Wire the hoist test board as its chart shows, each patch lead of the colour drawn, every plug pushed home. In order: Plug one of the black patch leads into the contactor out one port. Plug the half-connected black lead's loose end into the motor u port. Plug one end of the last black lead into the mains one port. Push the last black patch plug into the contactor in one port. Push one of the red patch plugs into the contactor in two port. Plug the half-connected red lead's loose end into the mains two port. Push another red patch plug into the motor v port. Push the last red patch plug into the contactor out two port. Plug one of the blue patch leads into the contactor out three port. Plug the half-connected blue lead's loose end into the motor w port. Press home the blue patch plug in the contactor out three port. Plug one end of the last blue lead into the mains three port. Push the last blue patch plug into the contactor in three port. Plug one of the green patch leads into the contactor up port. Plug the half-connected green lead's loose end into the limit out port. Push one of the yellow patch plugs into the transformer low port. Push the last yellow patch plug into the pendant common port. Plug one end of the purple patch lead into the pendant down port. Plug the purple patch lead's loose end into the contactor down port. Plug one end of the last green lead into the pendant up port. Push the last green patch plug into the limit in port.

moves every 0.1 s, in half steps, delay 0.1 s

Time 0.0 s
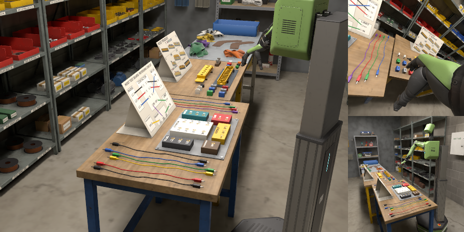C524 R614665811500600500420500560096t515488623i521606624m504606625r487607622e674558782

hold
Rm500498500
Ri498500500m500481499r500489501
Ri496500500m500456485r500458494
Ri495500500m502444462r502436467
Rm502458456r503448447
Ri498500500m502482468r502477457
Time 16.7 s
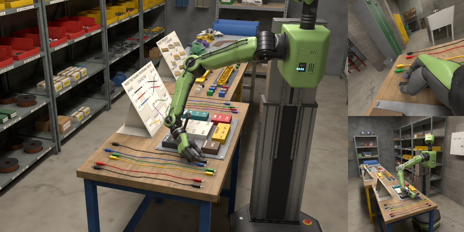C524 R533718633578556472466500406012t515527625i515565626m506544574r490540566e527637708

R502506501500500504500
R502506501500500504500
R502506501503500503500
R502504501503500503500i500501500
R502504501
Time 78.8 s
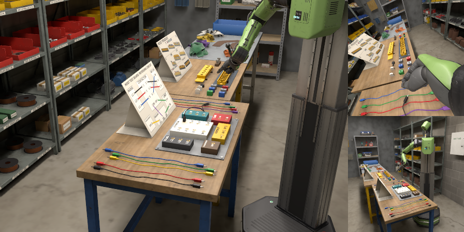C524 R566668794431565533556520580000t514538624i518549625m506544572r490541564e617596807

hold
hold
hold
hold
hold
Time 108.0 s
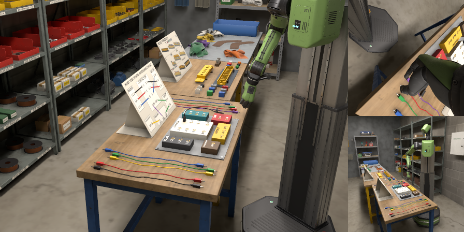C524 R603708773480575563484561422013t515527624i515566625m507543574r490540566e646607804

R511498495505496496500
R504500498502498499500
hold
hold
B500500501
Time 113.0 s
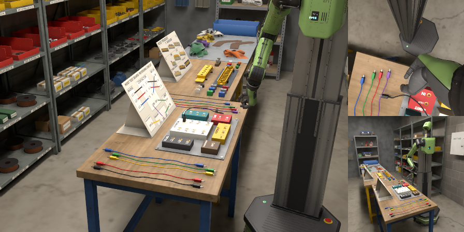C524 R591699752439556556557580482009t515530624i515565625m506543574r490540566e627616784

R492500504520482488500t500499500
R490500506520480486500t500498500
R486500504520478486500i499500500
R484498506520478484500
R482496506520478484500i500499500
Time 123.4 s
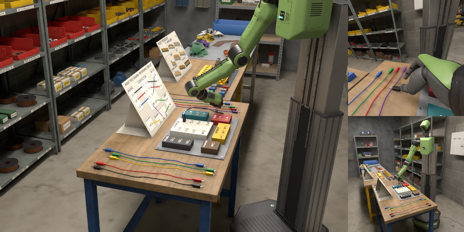C524 R561708768520574564597493479007t515531624i516563626m506543575r490540566e582633744

R494492515502502498500
R496492515504502498500
R496492515504504498500
R496492515
R496492515504504498500
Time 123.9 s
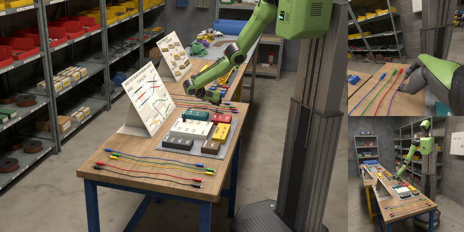C524 R559706772523572565597491476007t515531624i516563626m506543575r490540566e578631745

R496492515
R496492515502504498500
R496492515502504498500
R495492513504504498500
R495490513
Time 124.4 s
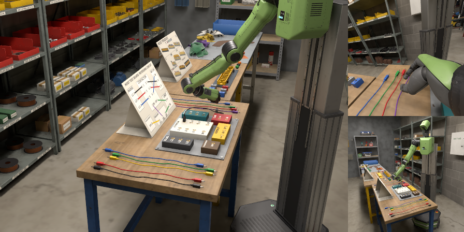C524 R558704776527570566596490472007t515531624i516563626m506543575r490540566e574628746

R498490514502502498500
R500492514502504498500
R499492512504504498500
R497492510
R497492508502502498500
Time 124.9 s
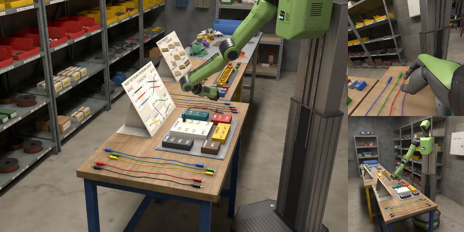C524 R558701780530568567595489469007t515531624i516563626m506543575r490540566e572626747

R499494506
R500496504502502500500
hold
hold
hold
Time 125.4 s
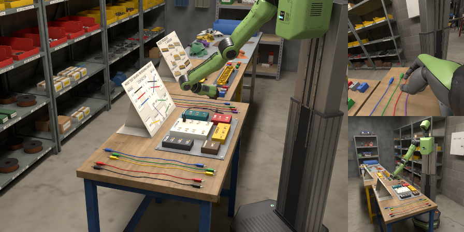C524 R558700781531568567594489468007t515531624i516563626m506543575r490540566e570625747

R500500500 B498500506
B494500520
B489500537
R500498498 B486499547
B486499544
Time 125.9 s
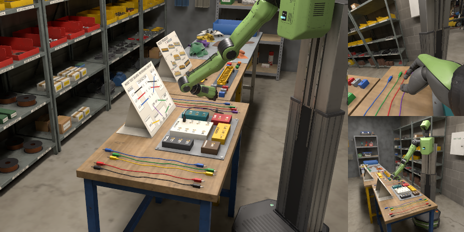C524 R554700774525568569597489476007t515531624i516563626m506543575r490540566e570625742

B491500529
hold
R498502502
hold
hold
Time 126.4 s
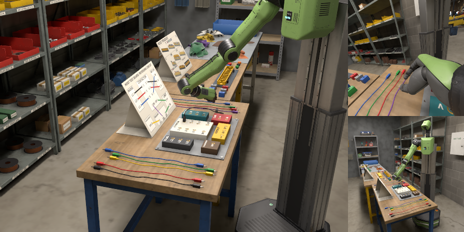C524 R552700770521568571598489481007t515531624i516563626m506543575r490540566e570625738

hold
hold
R500508500e500508500
R498518500e500518500
R500524500e500524500
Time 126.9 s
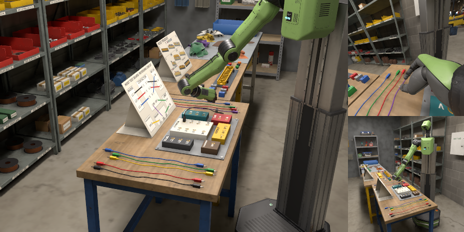C524 R553702770521568571598489481007t515531624i516563626m506543575r490540566e570627738

R500516500e500516500
hold
hold
R500498500
R500498500
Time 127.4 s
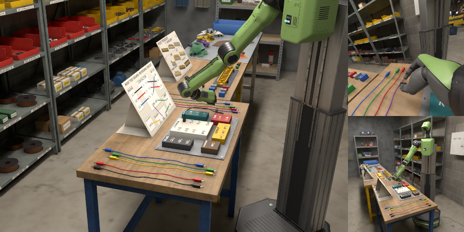C524 R553704770521568571598489481007t515531624i516563626m506543575r490540566e570629738

R502498500502500500500
hold
R502502500
R502502502502500502500
R502502504
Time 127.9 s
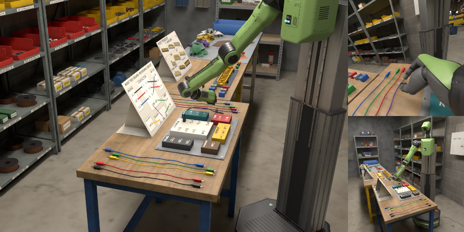C524 R553704770521567571598490481007t515531624i516563626m506543575r490540566e571630739

R502504504502500502500
R500504504
R500502502502502502500
R502500498
R504498492502502500500
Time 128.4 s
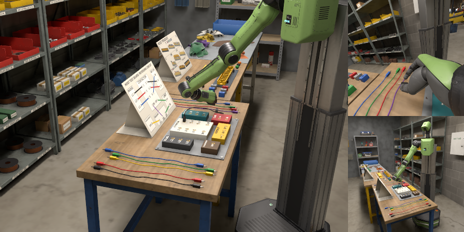C524 R553704771520566572598492480007t515531624i516563626m506543575r490540566e571630739

R508496484504504496500
R511492480504506496500
R511492476504508494500
R511492474504508494500
R511496476504504496500
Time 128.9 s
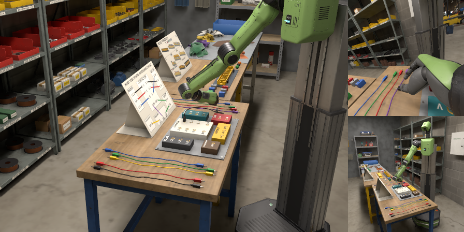C524 R556703766527562573596489475007t515531624i516563626m506543575r490540566e569629735

R515502480504502498500
R518510491
R518518497500498500500
R516522503498496504500
R514522506498496504500
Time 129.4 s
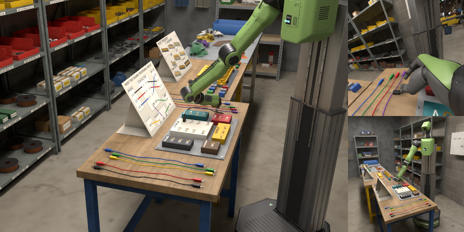C524 R560706763526562574596489475007t515531624i516563626m506543575r490540566e572631734

R510518508498496504500
R508514506498496504500
R504508502
R502504500
hold
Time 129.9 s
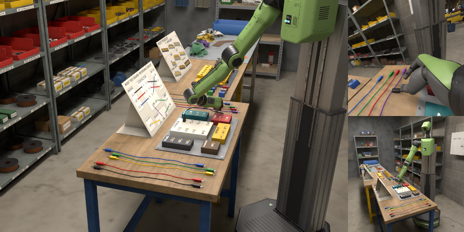C524 R562709765523563574597491478007t515531624i516563626m506543575r490540566e574633735

hold
R500500504
R502502508500498502500
R504506512500498504500
R504508512500498504500
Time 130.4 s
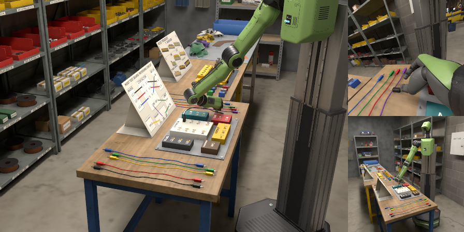C524 R562710766521563574597492479007t515531624i516563626m506543575r490540566e576633736

R504508514500498504500
R506508514500496504500
R505508516500496504500
R505508516500496504500
R505510516500496504500
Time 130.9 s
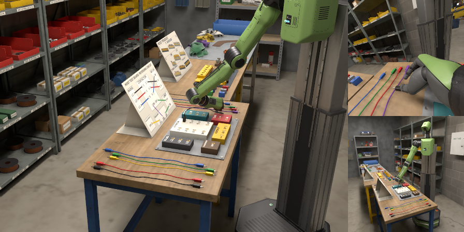C524 R563712770517564575598496481007t515531624i516563626m506543575r490540566e579635739

R505510516498496504500
R503510516
R504510514498496504500
R500510510498496504500
R498510506498496506500
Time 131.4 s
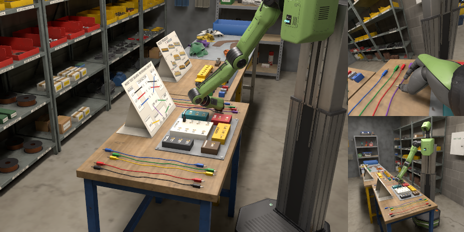C524 R563715774512566575599498485007t515531624i516563626m506543575r490540566e582636742

R494510504498498506500
R496510502498498504500
R496510502496498502500
R498510504
R500508504498500502500
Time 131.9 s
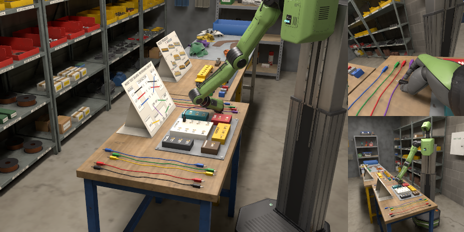C524 R562718775509568573599501486007t515531624i516563626m506543575r490540566e581635742

R502506504
R502506502498500500500
R502506502
R502504502
R502504502
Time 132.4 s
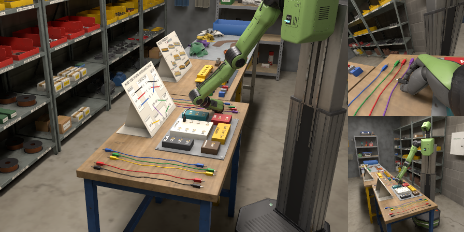C524 R563719776509568572599501486007t515531624i516563626m506543575r490540566e579635741

R502504500498500500500
hold
R500502500
R500502500
R500502500500502500500
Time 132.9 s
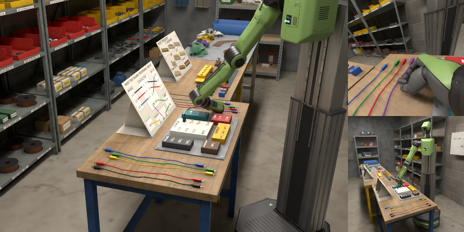C524 R563720776509569572599501486007t515531624i516563626m506543575r490540566e578634740

hold
hold
Ri499500499
Rt499504500i500494500
Ri500495500
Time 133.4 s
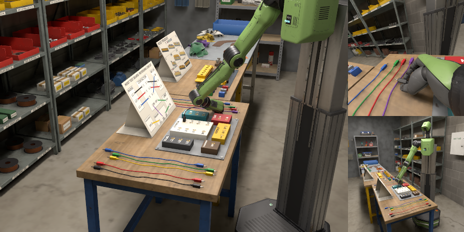C524 R563720776510569572599501486007t516531624i516562625m506543575r490540566e577634740

Rt499505500i500495500
Rt500505499i501493498m500500499
Rt501514496i503485495m500500497r500500498
Rt502522492i504477491r501500497
R502500500t502524491i504476490m500500497
